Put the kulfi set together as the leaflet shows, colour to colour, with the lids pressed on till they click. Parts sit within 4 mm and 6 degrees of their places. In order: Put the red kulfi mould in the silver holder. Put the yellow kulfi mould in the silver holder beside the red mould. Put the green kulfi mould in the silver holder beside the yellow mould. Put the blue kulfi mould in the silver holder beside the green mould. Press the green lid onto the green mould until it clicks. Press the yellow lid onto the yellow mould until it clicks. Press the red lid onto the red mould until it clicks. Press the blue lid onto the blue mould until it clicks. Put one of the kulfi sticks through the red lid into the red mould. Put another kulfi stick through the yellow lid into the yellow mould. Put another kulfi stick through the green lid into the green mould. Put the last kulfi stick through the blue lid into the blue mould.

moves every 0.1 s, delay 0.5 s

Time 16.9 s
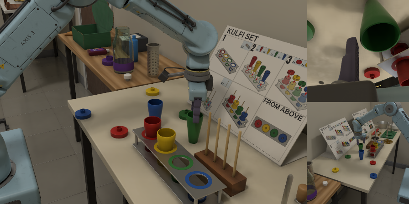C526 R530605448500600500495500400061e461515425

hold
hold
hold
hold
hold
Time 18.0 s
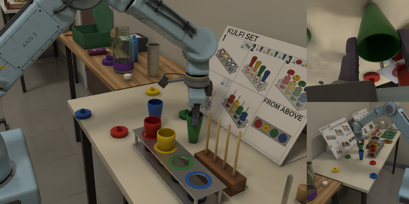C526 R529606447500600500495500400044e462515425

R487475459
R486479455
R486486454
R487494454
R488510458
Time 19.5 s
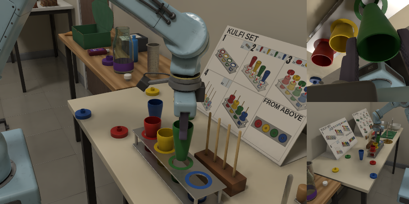C526 R517590405500600500495500400044e445501406

R499525500
R500523500
R500517500
R500511500
R500506500
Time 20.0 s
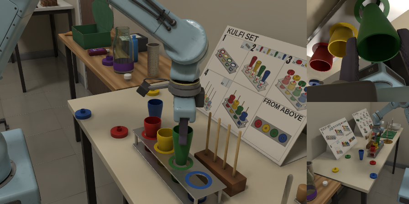C526 R517596405500600500495500400044e448502406

hold
hold
R500500500
hold
R500500500500500500509
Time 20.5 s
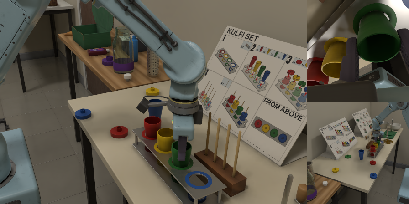C526 R517605405500600500495500400044e451505405

hold
hold
hold
hold
hold
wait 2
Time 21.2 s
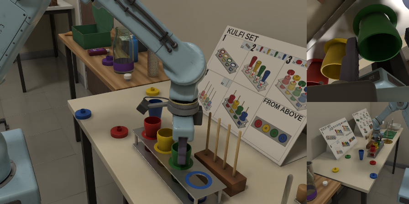C526 R517605405500600500495500400053e451505405

hold
R500497502
R500493503
R500487502
R500482503500500500507
R497479513
R493479527
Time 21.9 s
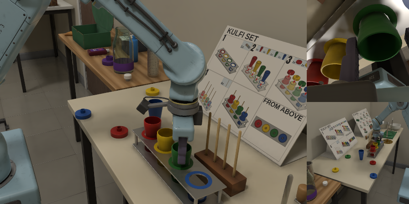C526 R517605405500600500495500400053e451505405

R490487538
R488495546
R488500548
R488500548
R487499549
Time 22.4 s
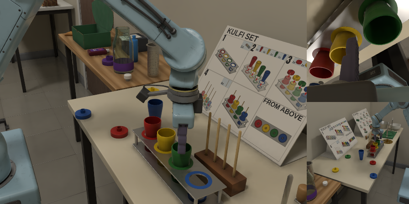C526 R517597408500600500495500400060e447502407

R487499548
R488499548e498501515
R489500548
R488500548
R488502544
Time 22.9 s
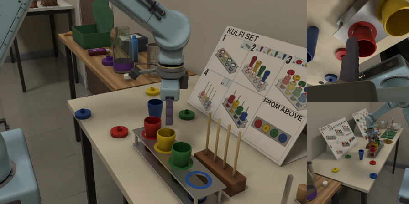C526 R509593435500600499495499400060e442499419

R492507531
R496512518
R498509508
hold
hold
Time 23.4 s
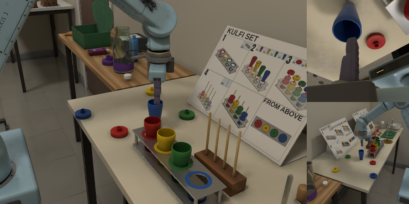C526 R503593459500600499495499400060e441500427

hold
R503509499
R506518498
R505521497
R501518497
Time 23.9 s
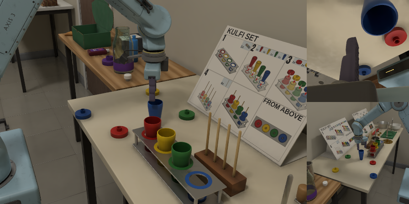C526 R500597468500600499495500400060e442502432

R500513498
R500508498
R500503499
hold
R500500500501500500482
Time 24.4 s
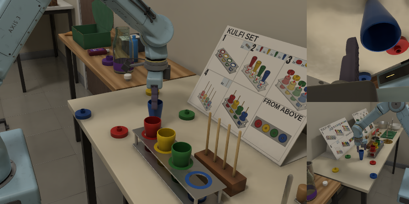C526 R502605467500600500495500400060e446505433

R500500500
hold
hold
hold
hold
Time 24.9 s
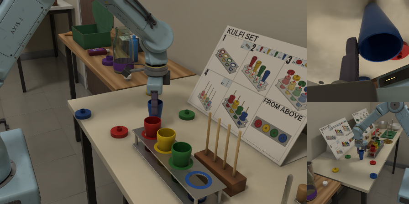C526 R502607467500600500495500400060e447505433

R500485499500500500496
R500469498
R501456494
R504452489
R507455477
R510463466
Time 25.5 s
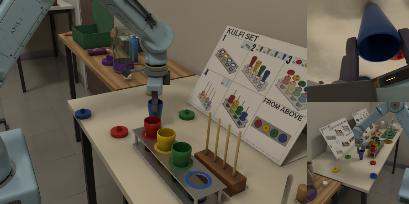C526 R502604467500600500495500400045e446504432

R513477456
R514490451
R516497447
R516499447
R516499447
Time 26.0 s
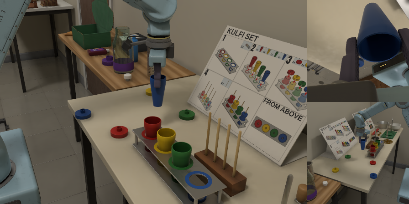C526 R504582459500600500495500400045e438498427

R515499447
R515499448499500500500
R516498448
R516499447
R515502448
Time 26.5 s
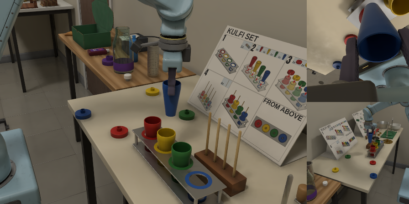C526 R514578429500600501495501400045e439497415

R513514454
R511527464
R507531479
R503526492
R500514499
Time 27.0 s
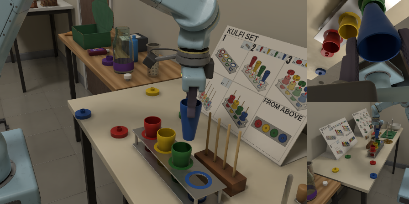C526 R522577403500600500495500400045e444500407

hold
hold
R500500500
R500502500
R500508500
